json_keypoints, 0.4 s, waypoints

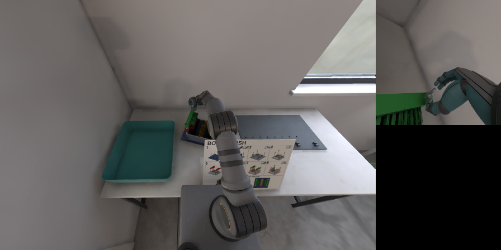R 693 124 146, 16 3 -99, 87 48 15, 40, tips 10 12 104, 20 64 105, 6 64 105. Base. Head 0 50. Camera 18 159 749, 64 0 -77, 0 -100 0
{"arm": {"points": [674.0, 120.0, 264.6, 667.2, 109.6, 141.5, 718.9, 138.1, 150.8], "thumb": [10.4, 11.6, 104.4], "index": [19.6, 63.8, 105.3], "middle": [5.9, 64.3, 105.1]}, "base": [0.0, 0.0, 0.000], "head": [0.000, 0.871]}

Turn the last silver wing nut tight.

{"arm": {"points": [669.7, 125.3, 263.0, 671.5, 106.7, 140.9, 708.2, 151.2, 148.6], "thumb": [17.2, 13.5, 104.4], "index": [19.5, 63.7, 105.3], "middle": [5.8, 64.8, 105.0]}}
